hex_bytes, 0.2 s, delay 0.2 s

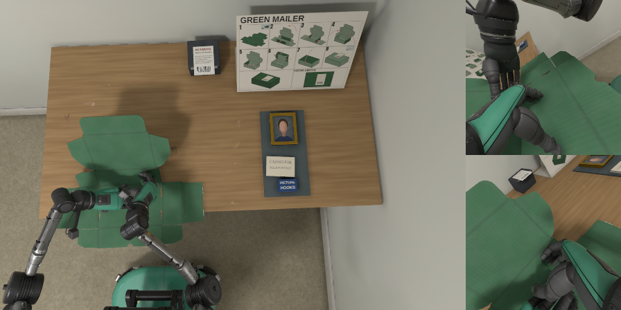R -340 1054 101, -67 61 42, 72 42 55, 52, tips 15 13 124, 21 80 126, 4 81 125, -12 81 122, -28 83 109. L -396 1112 14, 4 100 -6, -99 3 -12, 96, tips 15 13 123, 21 -103 125, 4 -107 125, -13 -107 122, -28 -104 102. Base. Camera 1928, 0 98 18, 100 0 0

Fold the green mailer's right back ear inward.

7B884267CA7784177C8FC80081180080080E7F98008148008007D38008007E6800800800800800800800000800800800800800800800800800800800800800800800800800800
